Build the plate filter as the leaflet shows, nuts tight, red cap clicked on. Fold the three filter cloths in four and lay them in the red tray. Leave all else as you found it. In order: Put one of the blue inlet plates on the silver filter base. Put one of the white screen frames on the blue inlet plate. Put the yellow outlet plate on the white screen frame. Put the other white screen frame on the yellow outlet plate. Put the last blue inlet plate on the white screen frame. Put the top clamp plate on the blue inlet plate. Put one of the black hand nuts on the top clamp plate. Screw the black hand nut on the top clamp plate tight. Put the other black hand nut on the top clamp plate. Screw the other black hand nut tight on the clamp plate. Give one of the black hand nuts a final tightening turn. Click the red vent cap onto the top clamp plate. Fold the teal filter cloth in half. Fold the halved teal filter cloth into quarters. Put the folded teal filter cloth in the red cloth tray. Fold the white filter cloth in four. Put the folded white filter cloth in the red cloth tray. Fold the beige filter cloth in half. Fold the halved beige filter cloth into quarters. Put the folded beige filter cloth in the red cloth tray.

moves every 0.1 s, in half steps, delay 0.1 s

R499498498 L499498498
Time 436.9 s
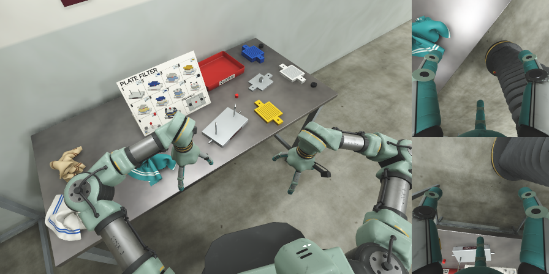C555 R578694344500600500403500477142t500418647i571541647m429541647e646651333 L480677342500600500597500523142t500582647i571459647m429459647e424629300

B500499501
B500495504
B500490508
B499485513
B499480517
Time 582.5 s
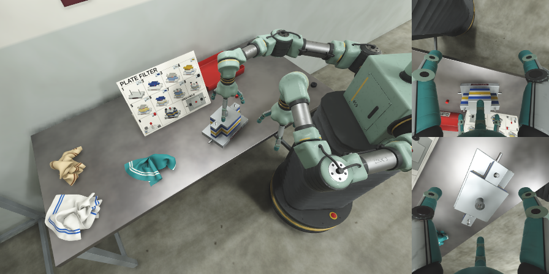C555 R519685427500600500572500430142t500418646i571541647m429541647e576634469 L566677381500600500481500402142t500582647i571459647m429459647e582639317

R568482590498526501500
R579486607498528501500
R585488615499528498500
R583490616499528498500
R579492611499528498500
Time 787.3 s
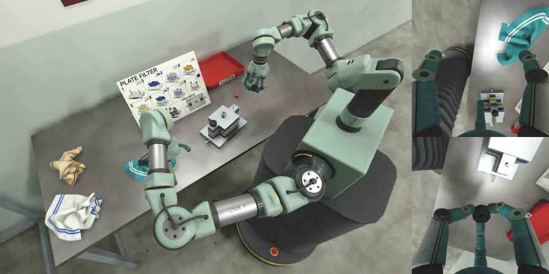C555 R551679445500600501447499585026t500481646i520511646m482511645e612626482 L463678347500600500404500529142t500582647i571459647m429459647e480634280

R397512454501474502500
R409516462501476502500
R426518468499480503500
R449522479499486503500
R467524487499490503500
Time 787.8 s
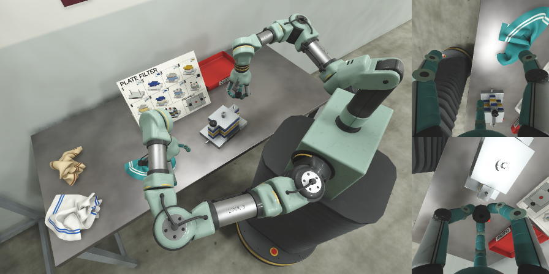C555 R531682437500600501433500575026t500481646i520511646m482511645e591626474 L463678347500600500404500529142t500582647i571459647m429459647e480634280

R483518494
R493510498
hold
hold
hold
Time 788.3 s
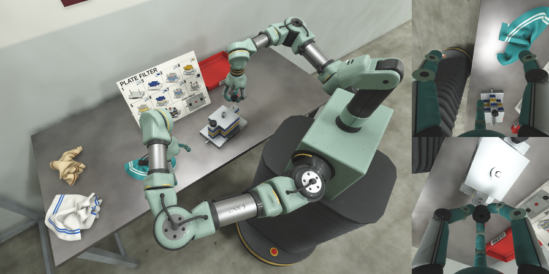C555 R528685436500600500432499573026t500481646i520511646m482511645e589627473 L463678347500600500404500529142t500582647i571459647m429459647e480634280

hold
hold
R504498500i479489489
R507498502
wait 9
R504508500
R504518500
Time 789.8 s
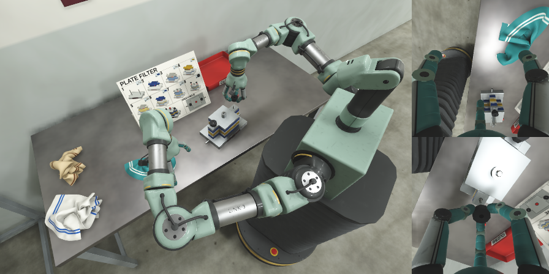C555 R529685436500600500432499573026t500481646i519511646m482511645e589628473 L463678347500600500404500529142t500582647i571459647m429459647e480634280

R504528500
R504530500
R504530500
R504528500
R504520500499500498500
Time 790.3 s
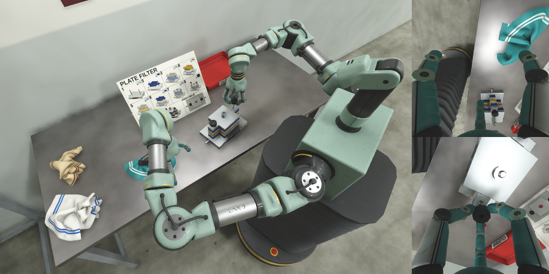C555 R529691436500600500432499573026t500481646i519511646m482511645e589631474 L463678347500600500404500529142t500582647i571459647m429459647e480634280

hold
hold
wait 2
R504500499
R504502499501500502500
R502504499
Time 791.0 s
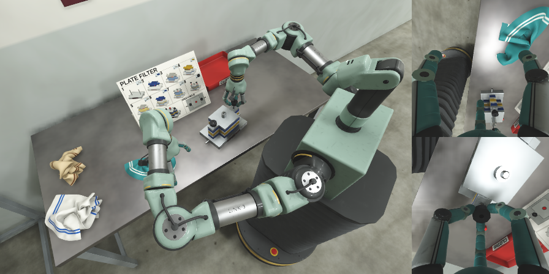C555 R529693436501600500432500573026t500481646i519511646m482511645e588632474 L463678347500600500404500529142t500582647i571459647m429459647e480634280

R502504499
R502504499t501514493i479489488m517492492
R504506499
R504506500
R504508500t501513494
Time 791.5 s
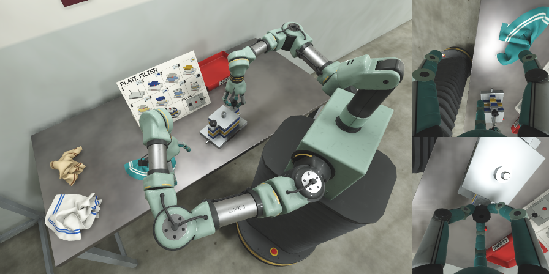C555 R529694436500600501432500573026t500481646i519512646m482511646e588633474 L463678347500600500404500529142t500582647i571459647m429459647e480634280

R503506501
R503508501
R502506499
R502508499
R502506499
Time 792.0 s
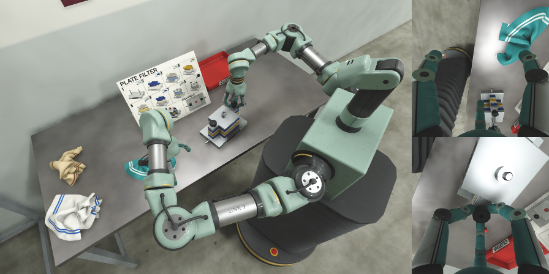C555 R529696436500600500432500573026t500481646i519512646m481511646e588634474 L463678347500600500404500529142t500582647i571459647m429459647e480634280

R503506501
R503504501
R503504501
hold
R503498501
hold
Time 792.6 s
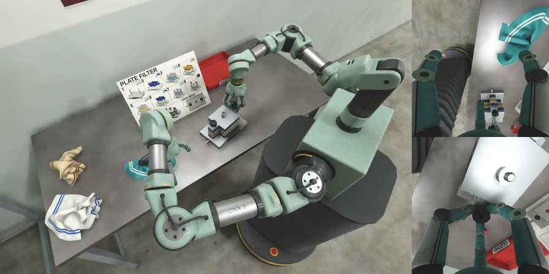C555 R529697436500600500432500573026t500481646i519512645m481511646e588635474 L463678347500600500404500529142t500582647i571459647m429459647e480634281

hold
hold
Rt501513494m519493491
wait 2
R503498501500504500500
R502498499500518500500
R502500499500534500500
R502500499501546502500
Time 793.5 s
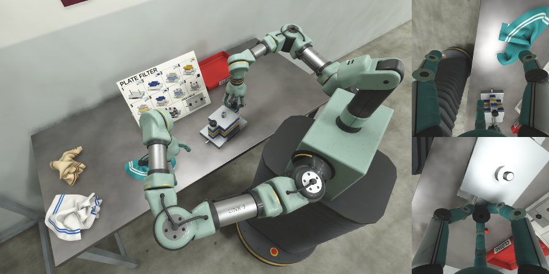C555 R529697436500600500437500578026t500481646i519511645m482511646e588635474 L463678347500600500404500529142t500582647i571459647m429459647e480634280

R502500499501552502500
R502500499501552502500
R502500499500554500500
R502500499500552500500
R502500499500554500500
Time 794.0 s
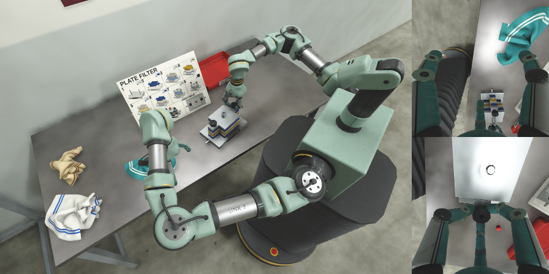C555 R529697436500600501467499595026t500481646i519511645m482511646e588637474 L463678347500600500404500529142t500582647i571459647m429459647e480634280

R502500499500554500500
R502500499500554500500
R500500500500554500500
R500502500500552500500
R500502500501552502500
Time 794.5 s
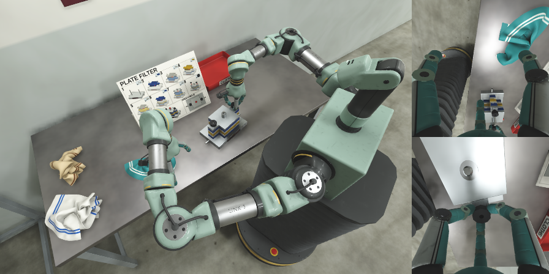C555 R529697436500600501503499600026t500481646i519512645m482511646e587639474 L463678347500600500404500529142t500582647i571459647m429459647e480634280

R503500501501552502500
R503500501501554502500
R501500502500554500500
R501502502500554500500
R501502502500552500500
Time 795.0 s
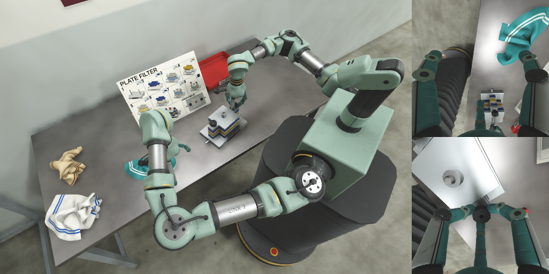C555 R529697436500600501538499593026t500481646i519512645m482511646e587641475 L463678347500600500404500529142t500582647i571459647m429459647e480634281

R503500501500552500500
R503500501500552500500
R503502501500554500500
R503502501500554500500
R503502501500554500500t501513494
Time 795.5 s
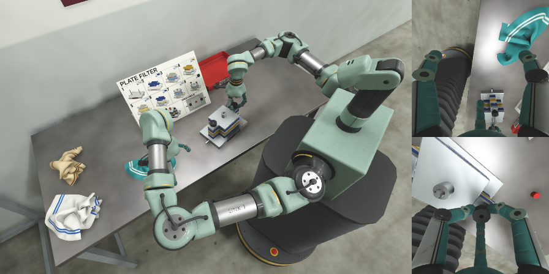C555 R529697436501600500568499574026t500481646i519511645m482511646e587643475 L463678347500600500404500529142t500582647i571459647m429459647e480634281

R503500501500554500500t501513494
R503500501500554500500t501513494
R503502501500554500500t501513494
R503502501500552500500t501513494
R503500501500552500500t501513494
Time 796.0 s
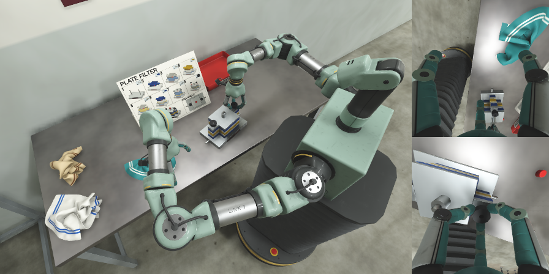C555 R528697436501600500589499545026t500481646i519512645m482511646e586645474 L463678347500600500404500529142t500582647i571459647m429459647e480634281

R503502501500552500500t501513494
R503502501500554500500t501513494
R503500501500554500500t501512494
R503500501500554500500t501512494
R503502501500552500500t501512494
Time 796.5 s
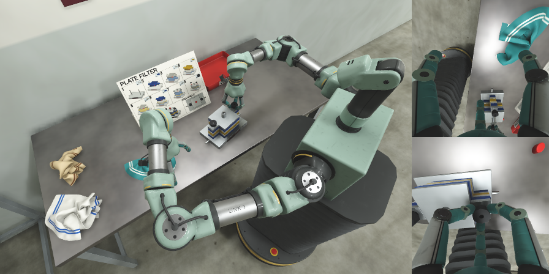C555 R528697436501600500599499514026t500481646i519512645m482511646e586647474 L463678347500600500404500529142t500582647i571459647m429459647e480634281

R503502501500552500500t501512495
R503500501500554500500t501512495
R503500501500554500500t501512495
R503502501500554500500t501512495
R503502501500554500500t501512494
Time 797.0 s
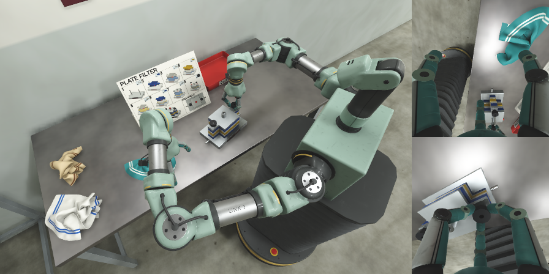C555 R528697436501600500597499475026t500481646i519512645m482511646e586650474 L463678347500600500404500529142t500582647i571459647m429459647e480634281

R503502501500552500500t501512494
R503500501500552500500t501512495
R503500501500552500500t501512495i479490488m518492491
R503500501500554500500t501512495
R503502501500554500500t501512495
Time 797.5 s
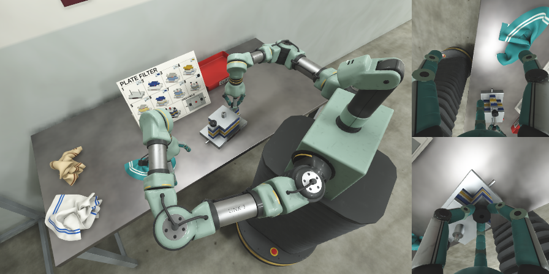C555 R528697436500600499582499443026t500481646i519512645m482512646e586652474 L463678347500600500404500529142t500582647i571459647m429459647e480634281

R503500501500554500500t501512495
R504500500500554500500t501512495
R504500500500554500500t501512495
R504500500500554500500t501512495
R504502500500552500500t502512495
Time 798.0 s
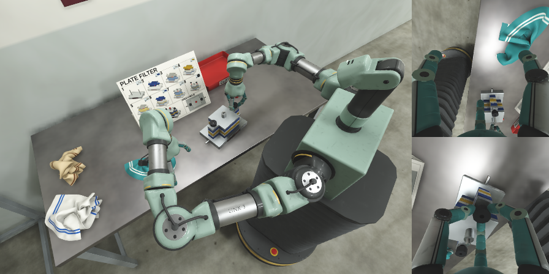C555 R528697437500600499556499417026t500481646i520512645m482512646e585655474 L463678347500600500404500529142t500582647i571459647m429459647e480634280

R504500500500552500500t502512495
R504500500500552500500t502512495
R504500500500554500500t502512495
R504500499500554500500t502512495
R504500499500554500500t502512495
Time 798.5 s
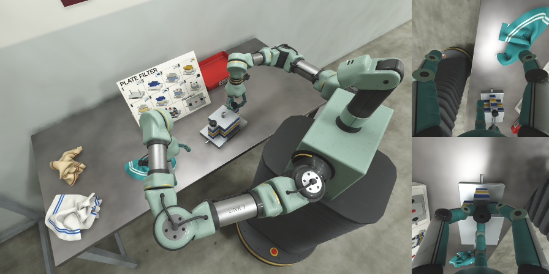C555 R528697437500600500527500404026t500481646i520512645m482512646e585657473 L463678347500600500404500529142t500582647i571459647m429459647e480634280

R504500499500552500500t502512495i478490489
R504500499500552500500t502512495
R504500499500552500500t502512495
R504500499500554500500t502512494
R504500499500554500500t502512494
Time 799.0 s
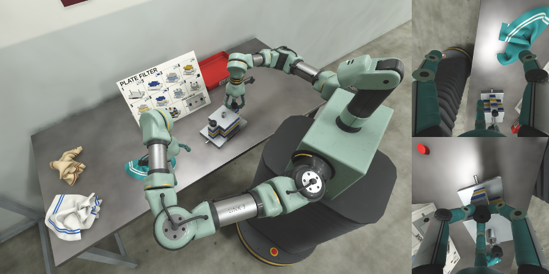C555 R528697437500600500488500401026t500481646i520512645m482512646e585660473 L463678347500600500404500529142t500582647i571459647m429459647e480634280

R504500499500554500500t502512494
R504500499500552500500t502512495
R504500499500552500500t502512495
R504498499500552500500t502512495
R504498499500552500500t502512494
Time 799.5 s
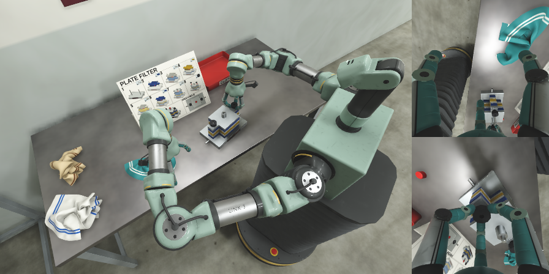C555 R529697437500600500454500411026t500481646i520512645m482512646e584662472 L463678347500600500404500529142t500582647i571459647m429459647e480634280

R504500499498548501500t502512494i478490488
R502500499498534501500t502512495i477489488
Rt502512495
Rt502512494i478490488
Rt502512495i478490489
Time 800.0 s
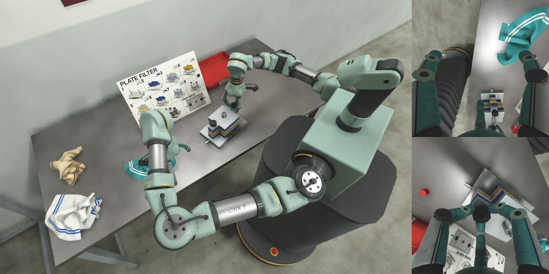C555 R529697437500600499436499423026t500481646i519512645m482511646e584664472 L463678347500600500404500529142t500582647i571459647m429459647e480634280

Rt502512495
Rt502512495m517492492
Rt502512494i478490488
Rt502512494
Rt502512494
Rt502512494
Rt502512495
Rt502512495
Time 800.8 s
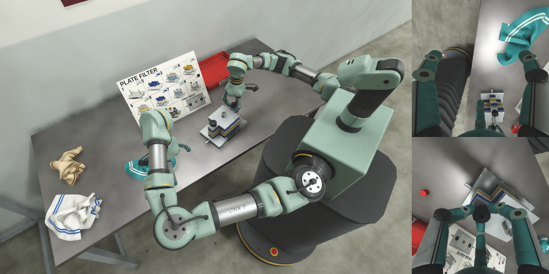C555 R529697437500600499436499424026t500481646i519512645m482511646e584664472 L463678347500600500404500529142t500582647i571459647m429459647e480634280

Rt502512495
Rt502512494
Rt502513494
Rt502513494
Rt502512495
Rt502512495
Rt502512495
Rt502513494
Rt502513494
Rt502513494
Rt502513495
Rt502512495
Rt502512495
Rt502513494
